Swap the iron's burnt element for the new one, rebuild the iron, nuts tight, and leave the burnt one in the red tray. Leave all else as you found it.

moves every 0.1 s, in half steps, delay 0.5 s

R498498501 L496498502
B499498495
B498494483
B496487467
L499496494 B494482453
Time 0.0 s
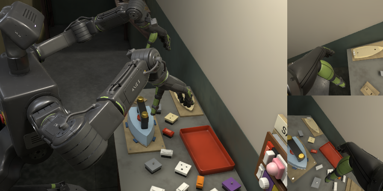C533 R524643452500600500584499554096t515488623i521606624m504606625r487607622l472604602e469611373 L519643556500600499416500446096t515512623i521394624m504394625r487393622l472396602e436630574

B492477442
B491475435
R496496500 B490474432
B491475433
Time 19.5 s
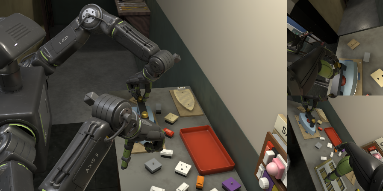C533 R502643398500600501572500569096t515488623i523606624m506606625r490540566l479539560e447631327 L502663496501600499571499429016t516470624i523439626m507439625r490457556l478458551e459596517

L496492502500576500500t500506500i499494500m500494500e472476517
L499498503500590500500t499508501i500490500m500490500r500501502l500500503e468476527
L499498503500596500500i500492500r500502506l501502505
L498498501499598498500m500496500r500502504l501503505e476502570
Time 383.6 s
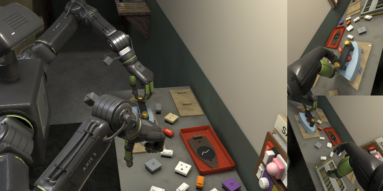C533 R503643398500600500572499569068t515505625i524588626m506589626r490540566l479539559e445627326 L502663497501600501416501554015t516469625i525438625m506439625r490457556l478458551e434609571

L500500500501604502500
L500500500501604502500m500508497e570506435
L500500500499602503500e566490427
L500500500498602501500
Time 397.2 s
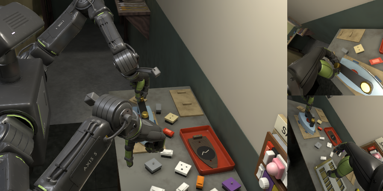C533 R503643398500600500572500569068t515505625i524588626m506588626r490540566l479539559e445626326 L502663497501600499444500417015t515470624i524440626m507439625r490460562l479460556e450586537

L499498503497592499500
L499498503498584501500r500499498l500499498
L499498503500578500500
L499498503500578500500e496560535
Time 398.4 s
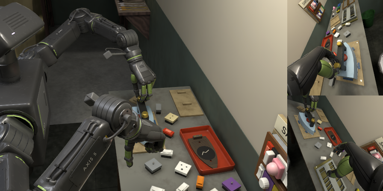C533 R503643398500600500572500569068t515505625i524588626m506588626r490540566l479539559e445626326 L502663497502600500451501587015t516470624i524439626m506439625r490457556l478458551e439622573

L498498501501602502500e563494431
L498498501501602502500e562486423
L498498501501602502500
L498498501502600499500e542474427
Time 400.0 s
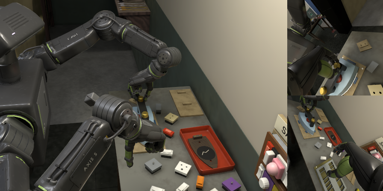C533 R503643398500600500572500569068t515505625i524588626m506588626r490540566l479539559e445626326 L502663496501600499592498462015t515470624i524439625m506439625r490457556l478458551e467607531

Lt500489497i499507498
Lt500491497i499506498
hold
L498496501t500493498i499505498m500504498
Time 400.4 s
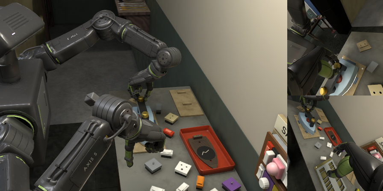C533 R503643398500600500572500569068t515505625i524588626m506588626r490540566l479539559e445626326 L502663496501600499592499462016t514470624i524440625m506439625r490457556l478458551e467606530

L498490501500490500500t500498500i500501500m500501500
L498484501500478500500t500501500i500499500m500499500
L499482503500460500500t500503500i500497500m500497500e494494507
L497488503500442500500t500505500i500495500m500495500e492494517
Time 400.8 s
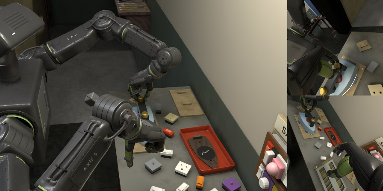C533 R503643398500600500572500569068t515505625i524588626m506588626r490540566l479539559e445627326 L502663496501600499592499462016t514470624i524440625m506439625r490457556l478458551e467606530

L496494502500424500500t501508500i500489499m500489499r500502504l501502503e488500532
L499498503500410500500t501506500i500491500m500492500l500501503
L499498503500404500500t501503500r500502507l500501504e476524570
L497500503500402500500r500500504l500501502e469536584
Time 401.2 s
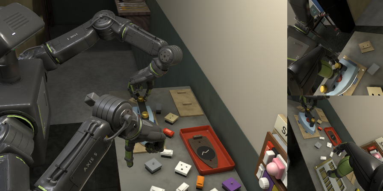C533 R503643398500600500572500569068t515505625i524588626m506588626r490540566l479539559e445627326 L502661496501600499596499473019t514471624i524438626m506437626r490457556l478458551e467606531

L497498503499402498500r500500502l501502504e461546591
L496498502499402498500r500500502e453544588
L496496502498402501500l501501503
L498498501498402501500r500500502e433492562
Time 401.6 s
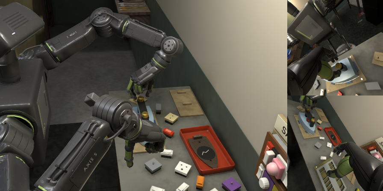C533 R503643398500600500572500569068t515505625i524588626m506588626r490540566l479539559e445626326 L502660496501600500591499541036t515479624i524428625m506428625r490459560l478459554e463607542

L498498501499402498500r500500502l500500501
L496498502499402498500e428468540
L496498502500404500500
L498498501500406500500e442444508
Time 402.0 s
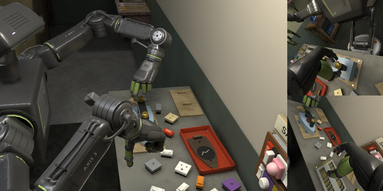C533 R503643398500600500572500569068t515505625i524588626m506588626r490540566l479539559e445626326 L502660497502600500547499588036t515479624i524427625m506427626r490459563l479461558e456614556

L500496500497414499500
L499496498497420499500e460420469
L497498499500424500500
L497498499500426500500e474396422
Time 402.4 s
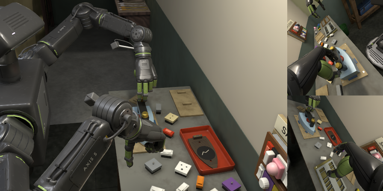C533 R503643398500600500572500569068t515505625i524588626m506588626r490540566l479539559e445627326 L502660498501600501466500594036t515479624i524427625m506427626r490459566l479461559e438608568

L498498501498426501500
L498498501500424500500e493426409
L500498500500422500500e510464439
L503498501500418500500e530494465
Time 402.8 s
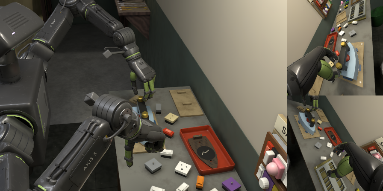C533 R503643398500600500572500569068t515505625i524588626m506588626r490540566l479539559e445627326 L502660498502600501418501557036t515479624i524427625m506427626r490459566l479461559e429591562

L503498503500412500500e550512476
L501498502499404498500e568524477
L500500500497402499500e575528467
L500500500498402501500
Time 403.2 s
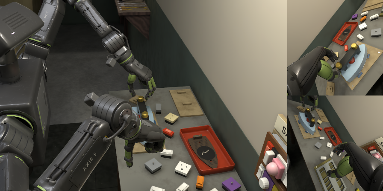C533 R503643398500600500572500569068t515505625i524588626m506588626r490540566l479539559e445626326 L502660497502600501400502504036t515479624i524427625m506427626r490459566l479461559e427576545

L498500501500402500500
L497498499500402500500e558526448
L498500501498402501500e565548474
L500502504498402501500
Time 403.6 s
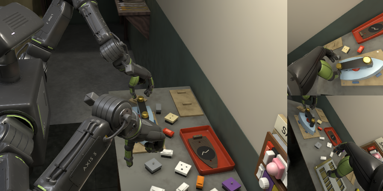C533 R503643398500600500572499569068t515505625i524588626m506588626r490540566l479539559e445626326 L502660497502600501415502447036t515479624i524427625m506427626r490459566l479461559e436578541

L499500503500402500500
L496498502500406500500
L496502502500418500500
L497506503500432500500e516516482
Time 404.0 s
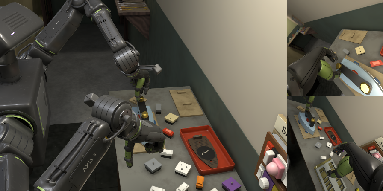C533 R503643398500600500572499569068t515505625i524588626m506588626r490540566l479539559e445626326 L502660496502600499483500401036t515479624i524427625m506427626r490459566l479461559e453585528

L497510503500452500500e505498472
L498510501500472500500e496488467
L498506501500486500500e497492477
hold
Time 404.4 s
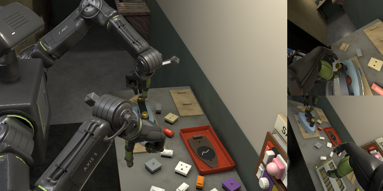C533 R503643398500600500572500569068t515505625i524588626m506588626r490540566l479539559e445626326 L502660496502600499544499410036t515479624i524427625m506427626r490459566l479461559e458589522

hold
Li500501500m501502500
L499498503497504499500t500496500i500505500m501506500
L499500503497506499500
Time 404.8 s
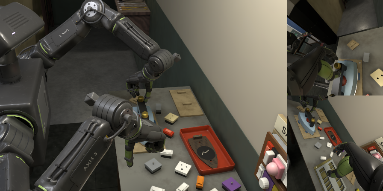C533 R503643398500600500572500569068t515505625i524588626m506588626r490540566l479539559e445626326 L502663496502600500570499429036t515479624i524427625m506427626r490459566l479461559e460590517

L497500503500506500500t500496500i500505500m500506500
L496498502500506500500t500497500i500505500m500506500e502504505
L498498501500506500500t500497500i500505500m500506500e504508509
L498498501500506500500t500497500i500506500m500506500e504508509
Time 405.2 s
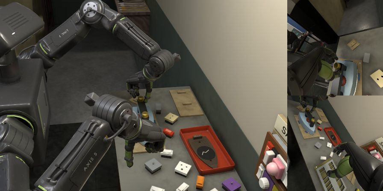C533 R503643398500600500572500569068t515505625i524588626m506588626r490540566l479539559e445626326 L502663496502600499570498429034t515478624i524429625m507430626r490459566l479461559e460589516

L498498501500516500500t500496500i500506500m500501499
L498498501500530500500t500496500i500506500
L499498503499552498500t499500500i499502500m500502499
L499498503499572498500t500495499i499503499m499506499
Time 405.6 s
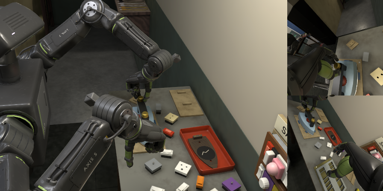C533 R503643398500600500572500569068t515505625i524588626m506588626r490540566l479539559e445626326 L502663496501600499567498426022t515473624i524436626m507437626r490459566l479461559e460590518

L496500502500588500500t501489497i498505498m499508498r500500497l501499498
L498500501500596500500t502483495i499507497m499509497e479490546
L498498501500600500500t501484495l501500497
L496498502499600498500t500484495i499508497m500508497r500500497l500500498
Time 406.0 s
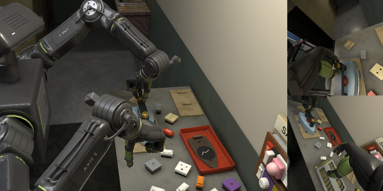C533 R503643398500600500572500569068t515505625i524588626m506588626r490540566l479539559e445626326 L502663496501600499547498412018t515472625i524440626m507438625r490459566l479461559e459589519

L496498502499600498500l500500498
L497498503500600500500r499500497l500500498
L497498503500600500500e455520585
L497498503499598498500r500500497l500499498
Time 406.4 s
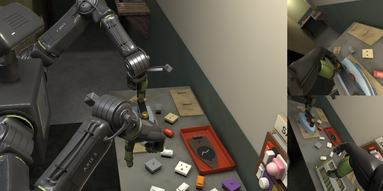C533 R503643398500600500572500569068t515505625i524588626m506588626r490540566l479539559e445626326 L502663496501600499479499402015t516471624i524441625m506440625r491459563l479461557e454586529

L497498503499600498500
L497498503500598500500r500499497l500499498e455550585
L497498503500592500500
L497498503498584501500
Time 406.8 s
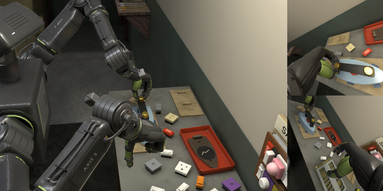C533 R503643398500600500572500569068t515505625i524588626m506588626r490540566l479539559e445626326 L502663497501600500417500444015t516471624i524441625m506440626r490460560l479461554e445589547

L498500505498578501500m500509496r500499499l500499499
L500498504498578501500e494562536
L500498504498578501500e511580530
L500498504498580501500e527594521
